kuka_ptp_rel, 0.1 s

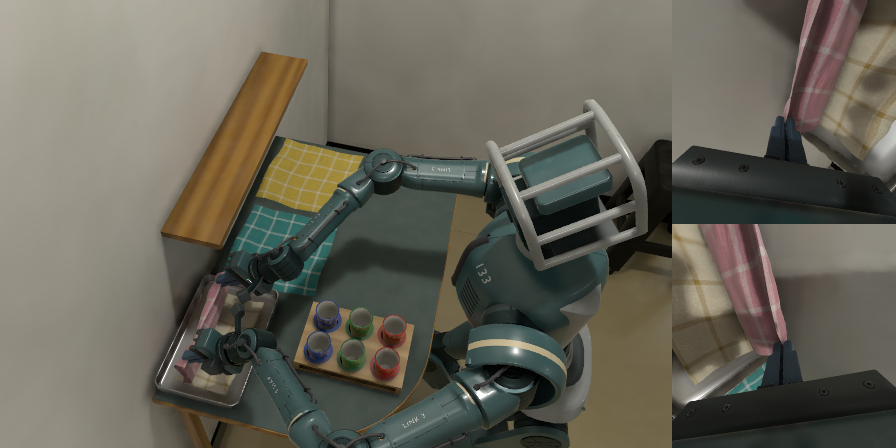R joints 87 -1 -106 61 42 -58 -6, 675 38 870, 77 0 -63, 63 2 77, 2. L joints 82 44 -96 87 37 -48 -21, 671 239 872, 78 1 -63, -63 -1 -78, 2. Torso joints 331. Base. Camera 243 731 2064, 14 -61 -78, -97 -25 2

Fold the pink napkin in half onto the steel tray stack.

R: PTP_REL {A1 -0.34, A2 -0.10, A3 0.17, A4 0.10, A5 0.96, A6 -0.46, A7 -0.70}
R: GRIP(0.0)
L: PTP_REL {A1 -0.07, A2 0.10, A3 -0.14, A4 0.20, A5 1.33, A6 -0.35, A7 -0.62}
L: GRIP(0.0)
